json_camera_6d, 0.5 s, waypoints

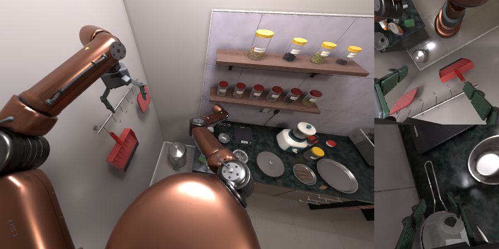R 324 -23 1257, 28 37 88, -19 92 -33, 62. L -273 -93 595, 0 61 79, -82 46 -35, 138. Camera 1076, 0 -61 -79
{"right": {"position": [0.324, -0.023, 1.257], "rotation": [0.940, 0.079, -0.332, -0.194, 0.924, -0.329], "gripper": 0.062}, "left": {"position": [-0.273, -0.093, 0.595], "rotation": [0.575, 0.650, -0.498, -0.818, 0.457, -0.349], "gripper": 0.138}}

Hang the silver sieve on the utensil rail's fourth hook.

{"right": {"position": [0.331, -0.009, 1.285], "rotation": [0.947, 0.083, -0.311, -0.193, 0.921, -0.340], "gripper": 0.062}, "left": {"position": [-0.273, -0.093, 0.595], "rotation": [0.575, 0.649, -0.498, -0.818, 0.457, -0.349], "gripper": 0.138}}
